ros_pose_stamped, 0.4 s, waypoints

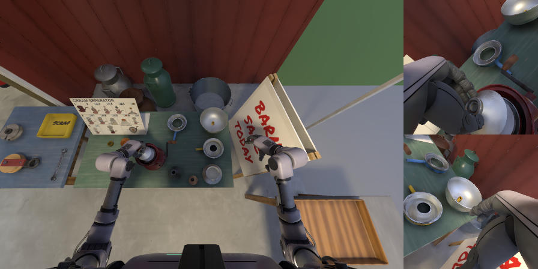R 400 -280 285, 0 0 -100, 87 50 0, 96, tips 15 -12 123, 26 105 124, 5 106 125, -16 106 122, -40 102 103. L 408 350 220, 0 0 -100, -97 26 0, 26, tips 15 -26 124, 22 -67 125, 5 -68 125, -12 -43 56, -28 -40 51. Base. Head 0 69. Camera 216 0 987, 36 0 -93, 0 -100 0
right_pose: {position: {x: 0.4001, y: -0.2797, z: 0.2846}, orientation: {x: -0.500, y: -0.866, z: 0.001, w: 0.000}}
right_gripper: {position: 0.0960}
right_thumb: {thumb_x: 0.0150, thumb_y: -0.0121, thumb_z: 0.1230}
right_index: {index_x: 0.0259, index_y: 0.1055, index_z: 0.1244}
right_middle: {middle_x: 0.0050, middle_y: 0.1064, middle_z: 0.1253}
right_ring: {ring_x: -0.0161, ring_y: 0.1062, ring_z: 0.1217}
right_little: {little_x: -0.0397, little_y: 0.1021, little_z: 0.1032}
left_pose: {position: {x: 0.4079, y: 0.3502, z: 0.2199}, orientation: {x: 0.610, y: -0.793, z: -0.001, w: 0.001}}
left_gripper: {position: 0.0261}
left_thumb: {thumb_x: 0.0154, thumb_y: -0.0261, thumb_z: 0.1243}
left_index: {index_x: 0.0223, index_y: -0.0670, index_z: 0.1250}
left_middle: {middle_x: 0.0050, middle_y: -0.0676, middle_z: 0.1247}
left_ring: {ring_x: -0.0118, ring_y: -0.0434, ring_z: 0.0559}
left_little: {little_x: -0.0278, little_y: -0.0404, little_z: 0.0513}
base: {forward: 0.0000, left: 0.0000, turn_left: 0.000}
head: {pan: 0.000, tilt: 1.200}

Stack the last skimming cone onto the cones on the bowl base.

right_pose: {position: {x: 0.4003, y: -0.2797, z: 0.2846}, orientation: {x: -0.500, y: -0.866, z: 0.001, w: 0.000}}
right_thumb: {thumb_x: 0.0150, thumb_y: -0.0120, thumb_z: 0.1231}
right_index: {index_x: 0.0259, index_y: 0.1054, index_z: 0.1244}
right_middle: {middle_x: 0.0050, middle_y: 0.1063, middle_z: 0.1253}
right_ring: {ring_x: -0.0161, ring_y: 0.1062, ring_z: 0.1218}
left_pose: {position: {x: 0.4088, y: 0.3500, z: 0.1809}, orientation: {x: 0.610, y: -0.793, z: -0.001, w: 0.001}}
left_gripper: {position: 0.0114}
left_thumb: {thumb_x: 0.0173, thumb_y: -0.0428, thumb_z: 0.1201}
left_index: {index_x: 0.0213, index_y: -0.0590, index_z: 0.1230}
left_middle: {middle_x: 0.0050, middle_y: -0.0587, middle_z: 0.1216}
left_ring: {ring_x: -0.0116, ring_y: -0.0427, ring_z: 0.0566}
left_little: {little_x: -0.0276, little_y: -0.0405, little_z: 0.0512}
base: {forward: 0.0000, left: 0.0001, turn_left: 0.000}
head: {pan: -0.002, tilt: 1.200}
